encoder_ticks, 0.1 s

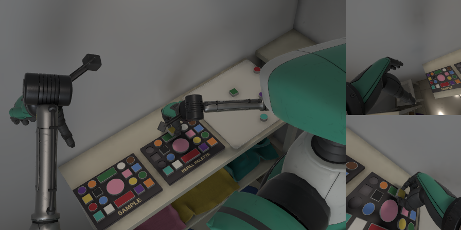R joints 36 27 -52 94 8 -76 62, 537 -112 56, 1 0 -100, 98 -22 1, 12, tips 15 29 124, 16 67 125, 7 45 63, -10 43 56, -22 42 51. L joints 94 61 -56 107 74 -96 40, 499 262 469, 0 0 -100, -100 0 0, 96, tips 15 12 123, 21 -106 124, 4 -106 125, -13 -107 122, -28 -104 102. Torso joints 303. Base. Camera -58 442 1096, 47 -44 -77, -74 -67 -7
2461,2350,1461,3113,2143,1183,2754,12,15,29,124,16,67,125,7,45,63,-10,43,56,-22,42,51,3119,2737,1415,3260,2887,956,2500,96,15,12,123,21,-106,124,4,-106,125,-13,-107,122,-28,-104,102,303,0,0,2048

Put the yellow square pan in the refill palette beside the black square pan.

2484,2267,1426,3070,2105,1153,2778,0,16,38,121,17,58,123,7,45,63,-11,43,56,-22,42,51,3119,2738,1416,3260,2888,956,2499,96,15,12,123,21,-106,124,4,-106,125,-13,-107,122,-28,-104,102,302,0,0,2048
